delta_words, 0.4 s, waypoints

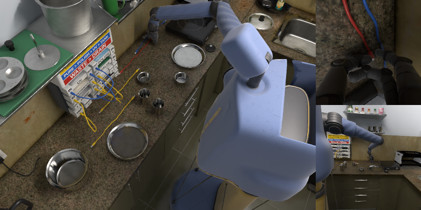R -38 1486 1614, -4 89 46, -49 -42 76, 0, tips 0 -2 162, 15 29 178, -15 -25 119. Base. Camera 1502, 0 83 55, 100 0 0

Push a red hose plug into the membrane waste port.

R down 1 tipaway 0t500482511i500500500m500500500 B500500500
